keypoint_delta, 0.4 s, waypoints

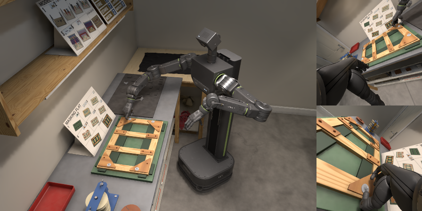R -247 1184 1439, 0 100 0, -45 0 -89, 21, tips 13 16 90, 14 63 91, 5 37 62, -8 34 53, -19 33 47. L 180 1017 1148, 0 100 0, 97 0 23, 81, tips 13 10 103, 18 -89 104, 3 -90 105, -11 -90 102, -24 -88 86. Base. Camera 1243, -2 60 80, 100 3 0

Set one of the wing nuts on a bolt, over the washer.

R500449500t500499500i500500500m500500501r500500501l501500501 L500500500 B500500500
